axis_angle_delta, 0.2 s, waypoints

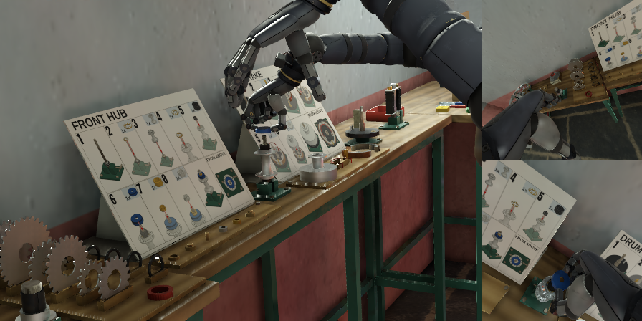R 564 -349 1000, 5 11 -99, 92 -39 0, 20, tips 17 23 106, 17 70 108, 7 45 64, -10 41 58, -22 41 52. L 465 353 1190, 0 0 -100, -100 0 0, 96, tips 15 12 123, 21 -106 124, 4 -106 125, -13 -107 122, -28 -104 102. Base. Camera 362 1483 1353, 14 -97 -22, -99 -13 -7

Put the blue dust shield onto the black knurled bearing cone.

right position: 0.0 0.0 -0.2; rotation: -0.85 -0.52 -0.07 0.1; gripper: 0.5; thumb: 0.0 0.3 -0.1; index: 0.0 -0.5 -0.1; middle: 0.0 0.0 0.0; ring: 0.0 0.0 0.0; little: 0.1 -0.1 0.0
left position: 0.0 0.0 0.0
base: 0.0 0.0 0.0
